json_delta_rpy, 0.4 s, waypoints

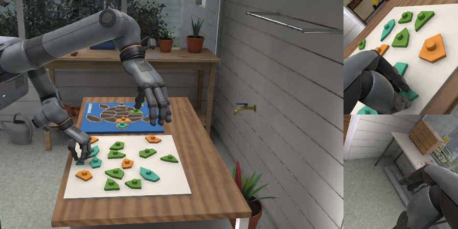R 739 -431 1230, 0 0 -100, 69 -72 0, 96, tips 17 -13 122, 29 106 123, 6 107 125, -18 107 121. L 383 21 835, 0 0 -100, -100 7 0, 8, tips 17 -32 124, 24 -55 126, 6 -58 125, -13 -40 67. Base. Camera 871 -1325 1560, -8 93 -35, 99 10 4

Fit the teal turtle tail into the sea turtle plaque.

{"right": {"position": {"x": 0.1, "y": 0.0, "z": 0.0}, "index": {"index_x": 0.0, "index_y": -0.1, "index_z": 0.0}, "ring": {"ring_x": 0.0, "ring_y": -0.1, "ring_z": 0.0}}, "left": {"position": {"x": -0.1, "y": 0.1, "z": 7.3}, "rotation": {"roll": 0.0, "pitch": 0.1, "yaw": 0.0}, "grip": 0.00, "thumb": {"thumb_x": 1.8, "thumb_y": -17.9, "thumb_z": -5.3}, "index": {"index_x": 0.0, "index_y": 5.7, "index_z": -3.0}, "middle": {"middle_x": 0.0, "middle_y": 4.8, "middle_z": -3.3}, "ring": {"ring_x": 0.0, "ring_y": 0.0, "ring_z": -4.1}}}
